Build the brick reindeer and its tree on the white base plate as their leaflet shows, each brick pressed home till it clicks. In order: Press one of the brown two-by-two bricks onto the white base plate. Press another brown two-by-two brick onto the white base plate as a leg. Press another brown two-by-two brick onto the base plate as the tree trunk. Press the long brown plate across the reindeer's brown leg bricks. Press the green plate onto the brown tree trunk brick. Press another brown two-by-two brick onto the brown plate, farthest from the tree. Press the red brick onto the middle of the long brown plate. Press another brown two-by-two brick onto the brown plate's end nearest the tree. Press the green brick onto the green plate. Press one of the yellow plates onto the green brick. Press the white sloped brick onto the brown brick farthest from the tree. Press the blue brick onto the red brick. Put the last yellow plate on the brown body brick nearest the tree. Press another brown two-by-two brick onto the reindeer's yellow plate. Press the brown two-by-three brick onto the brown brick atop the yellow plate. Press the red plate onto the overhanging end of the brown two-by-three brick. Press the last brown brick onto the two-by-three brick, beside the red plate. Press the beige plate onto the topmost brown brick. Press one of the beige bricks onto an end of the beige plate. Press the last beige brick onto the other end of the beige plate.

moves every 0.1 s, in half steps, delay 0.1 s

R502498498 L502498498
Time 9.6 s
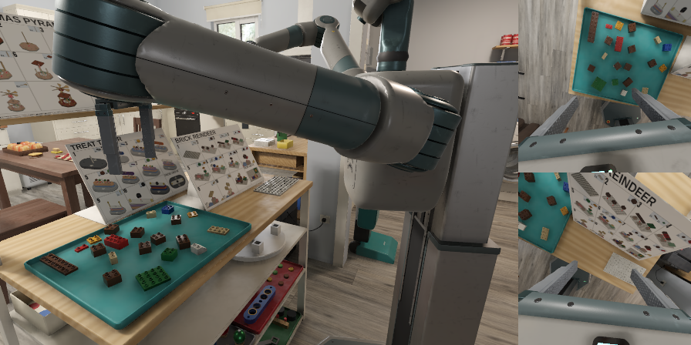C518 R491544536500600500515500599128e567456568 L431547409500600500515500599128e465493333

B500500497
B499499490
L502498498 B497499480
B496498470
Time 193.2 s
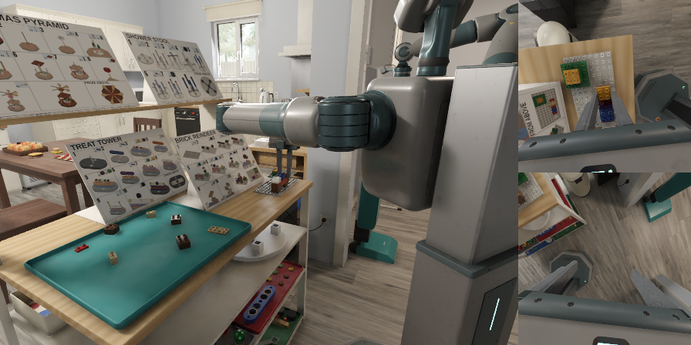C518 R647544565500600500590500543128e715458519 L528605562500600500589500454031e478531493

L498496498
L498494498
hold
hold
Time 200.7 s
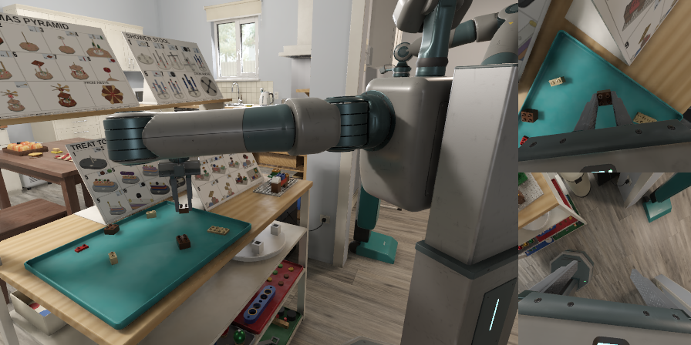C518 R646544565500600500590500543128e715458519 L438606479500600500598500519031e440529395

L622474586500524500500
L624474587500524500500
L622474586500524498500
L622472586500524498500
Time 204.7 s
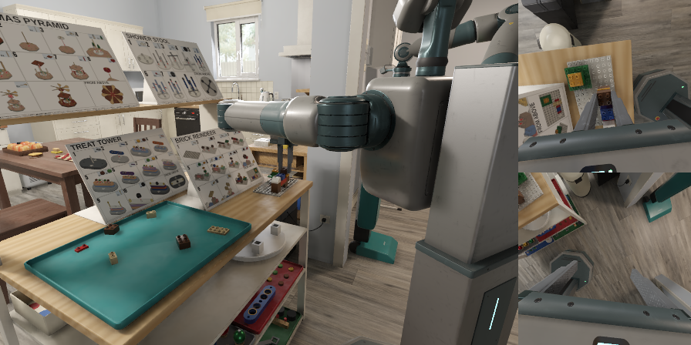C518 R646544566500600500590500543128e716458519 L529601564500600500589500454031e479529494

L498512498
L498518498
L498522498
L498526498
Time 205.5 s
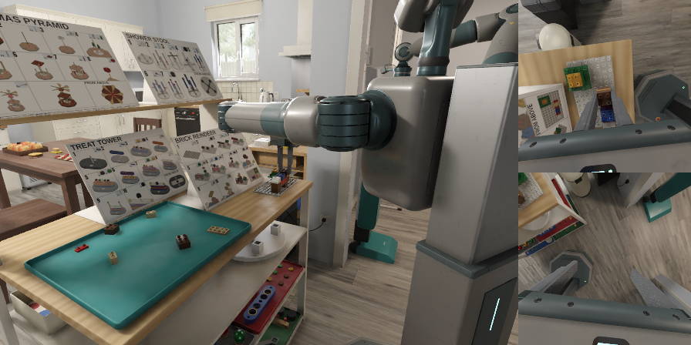C518 R647544565500600500590500543128e715458519 L529602564500600500589500454031e480530494

L498500498e500492500
L498498498e500492500
L498498498500500500500
hold
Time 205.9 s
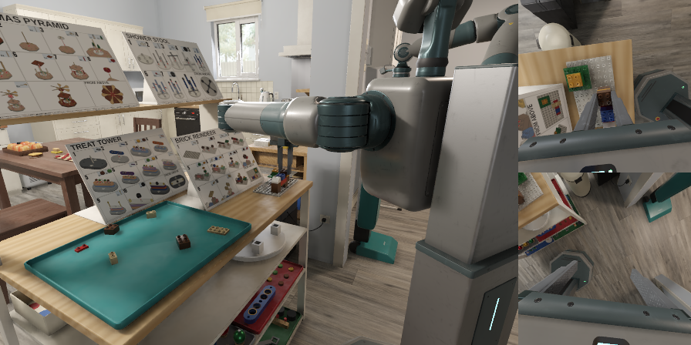C518 R646545566500600500590500543128e715459519 L529602564500600500589500454031e479529494

hold
hold
hold
L499498496500500500513
hold
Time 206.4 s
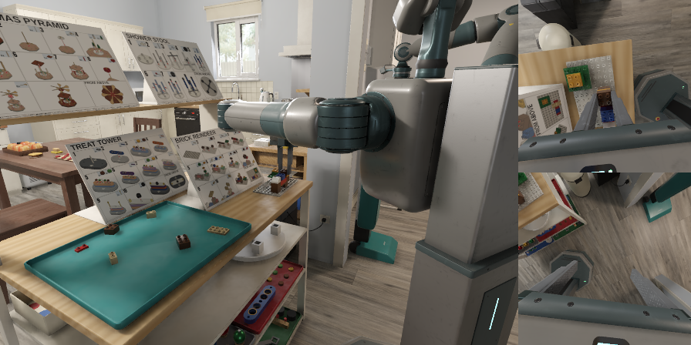C518 R646544566500600500590500543128e715459518 L529602564500600500589500454031e479529494

hold
hold
L500486498
L500464498
L493444486500498500500
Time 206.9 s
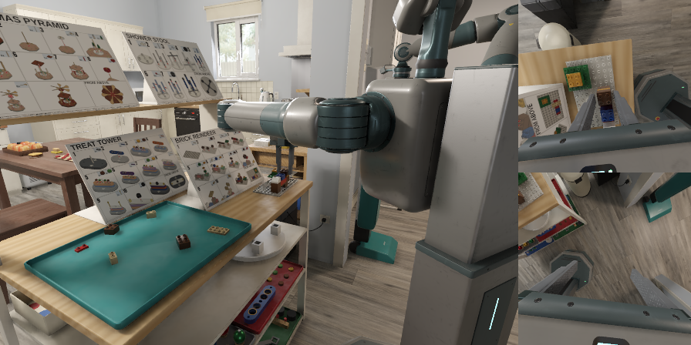C518 R646544566500600500590500543128e715459519 L528602563500600500589500454044e479529494

L477436464500496500500
L457448435500490500500
L441472407500484500500
L426494388500478500500e410496408
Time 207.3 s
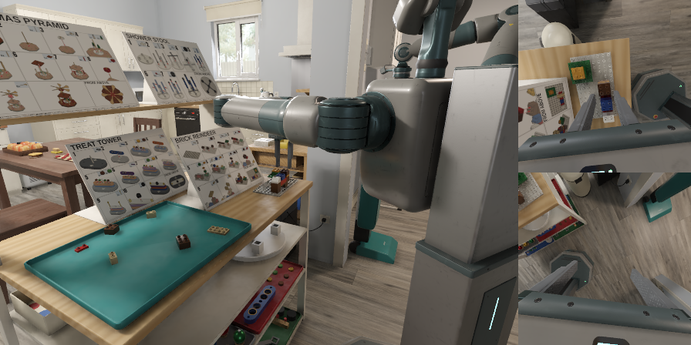C518 R647545566500600499590500543128e715459519 L526593560500600500590500456044e475524491

L422506378500474500500e408504398
L421512376498474498500e411504390
L421514376498474500500
L421514376498474500500
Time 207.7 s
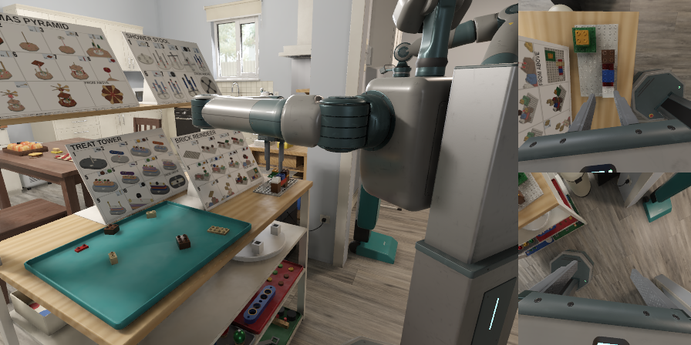C518 R646544565500600499590500543128e716458519 L513593539500600501595500470044e457524470

L421514376498474500500
L421514374498474500500
L421514376498474500500
L421512376498474500500
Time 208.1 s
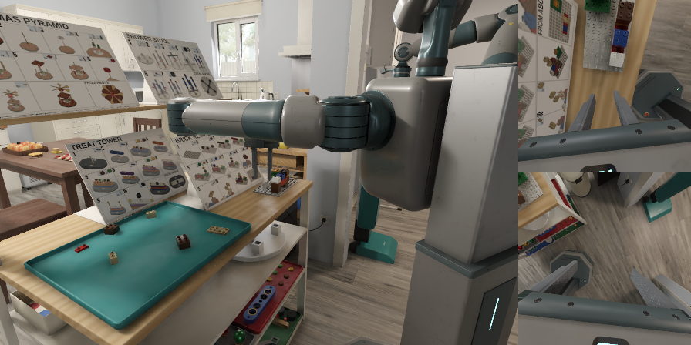C518 R646544566500600500590500543128e716458519 L502595522500600501598500482044e449526455

L421512376498472500500e456504357
L421512376498474500500e464498355
L421512376498474500500
L421512376498474500500
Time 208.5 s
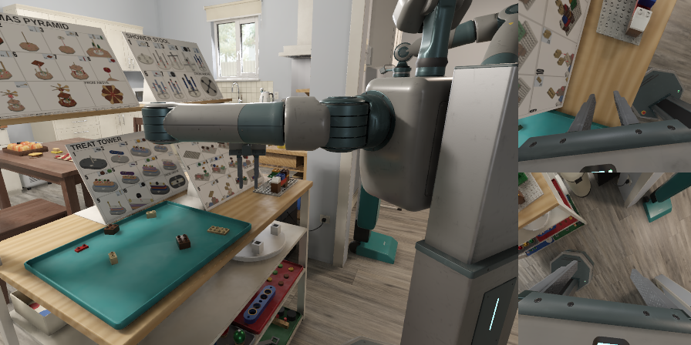C518 R646544565500600500590500543128e716458519 L489597503500600501600500497044e441527432

L421512376500474500500
L423512377500474500500
L423512377500474500500
L422512378498474500500
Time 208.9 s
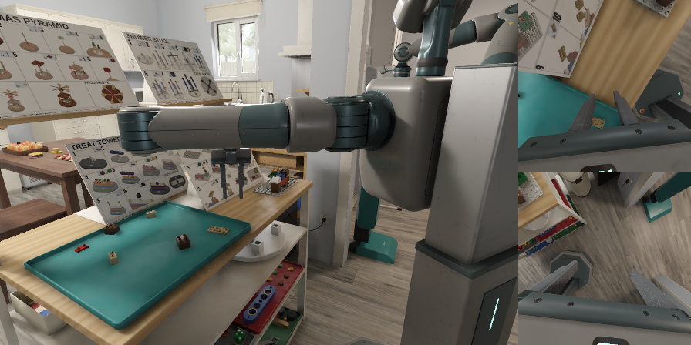C518 R646544565500600500590500543128e715458519 L476600483500600501599500511044e439527406

L422512378498474502500
L422512378498474502500
L423512377498474502500
L424512379500474500500
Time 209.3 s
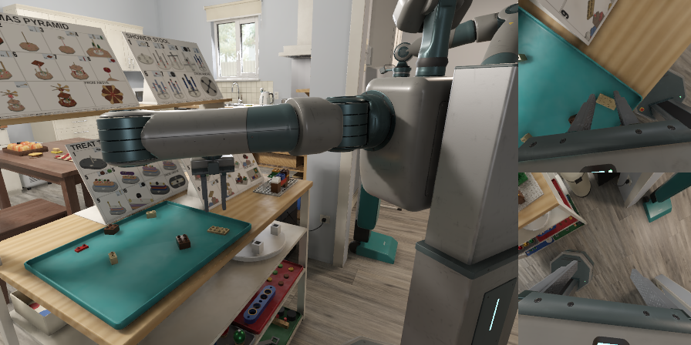C518 R646544565500600500590500543128e715458519 L463602464500600500597500525044e443527382

L427512384500474500500
L433510395500478500500
L442508409500480502500e542496419
L458512431500486502500e531500443
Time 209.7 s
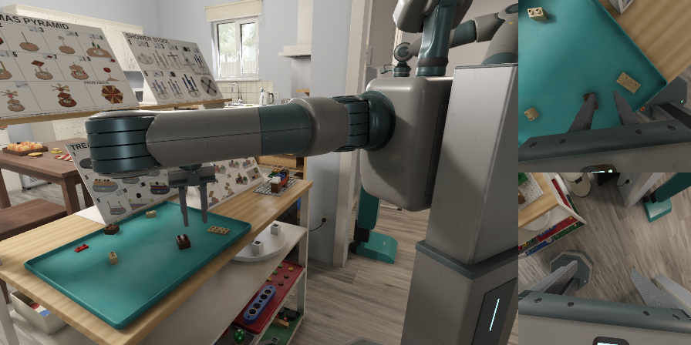C518 R646544565500600500590500543128e715458519 L452604445501600501592499539044e451525361

L473520455e518502467
L487522477e507502487
hold
hold
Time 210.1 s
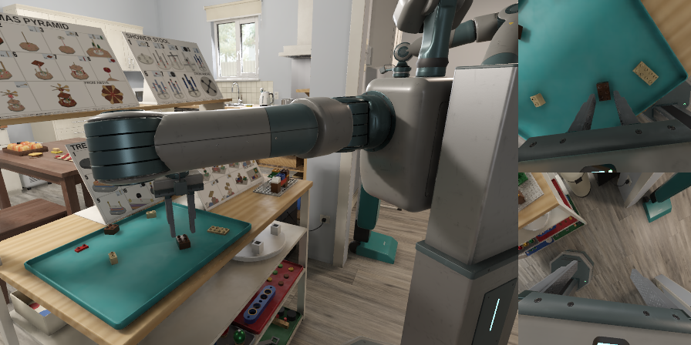C518 R646544565500600500590500543128e715458519 L446607436500600500590500544044e455525353

hold
hold
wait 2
L504498501
hold
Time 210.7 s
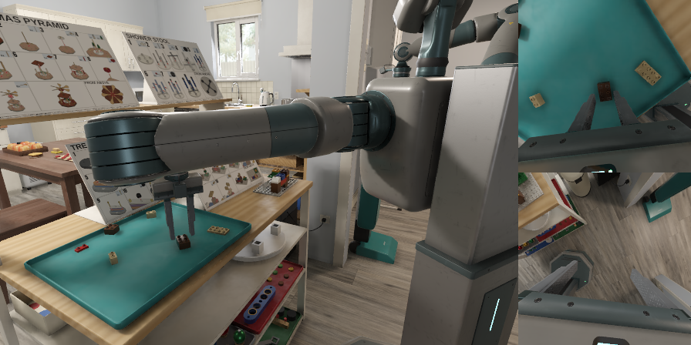C518 R646544565500600500590500543128e715458519 L445608436500600500590500544044e455525353

hold
hold
hold
L502508498
L502520498500498500500
